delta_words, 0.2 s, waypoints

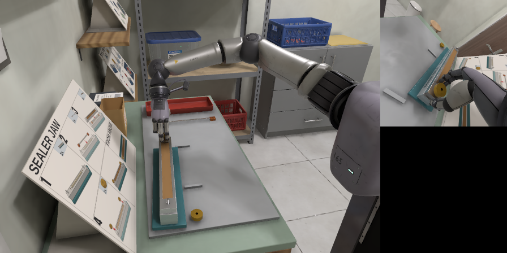R -83 456 728, 1 100 2, 2 2 -100, 37, tips 12 14 105, 20 64 106, 5 64 106, -8 34 55. Base. Camera 544, -1 51 86, 100 1 0

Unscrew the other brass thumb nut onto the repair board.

R up 1 near 3 cw 36 tipleft 1 open 1t500500500i500501500m500500500r500500499
